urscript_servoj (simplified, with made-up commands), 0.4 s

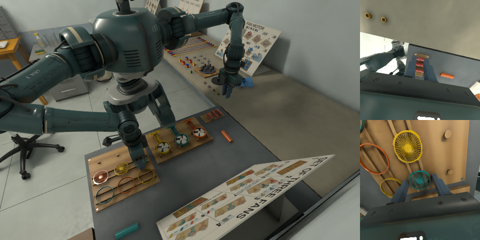R joints 97 56 -125 127 -105 64 2, 333 -225 10, 0 1 -100, -95 32 0, 62. L joints 110 68 -122 125 -91 75 130, 361 284 91, 0 -1 -100, 97 -25 0, 19. Torso joints 379. Base. Camera 730 -356 592, -54 48 -69, 67 74 -2
right: servoj([1.6894, 0.9812, -2.1851, 2.2140, -1.8412, 1.1123, 0.0295])
right: rq_move(111)
left: servoj([1.9258, 1.1852, -2.1341, 2.1730, -1.5843, 1.3006, 2.2650])
left: rq_move(211)
set_torso([0.379])
set_base([0.000, 0.000, 0.0000])

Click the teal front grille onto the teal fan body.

right: rq_move(141)
